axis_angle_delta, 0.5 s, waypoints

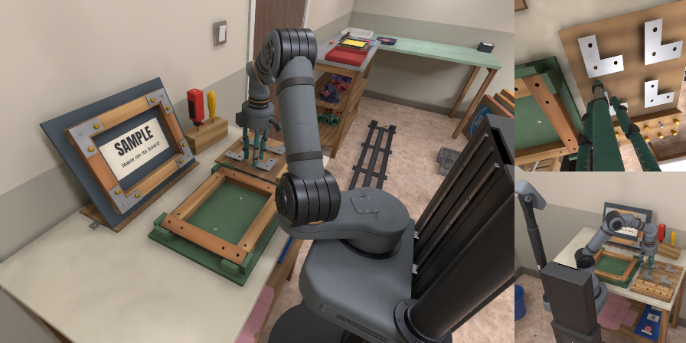R 456 -216 31, 0 0 -100, 51 -86 0, 45. Base. Camera 124 487 582, 32 -72 -62, -89 -46 7

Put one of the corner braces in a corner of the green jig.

position: 0.0 0.1 -0.9; gripper: 3.0
base: 0.0 0.0 0.0
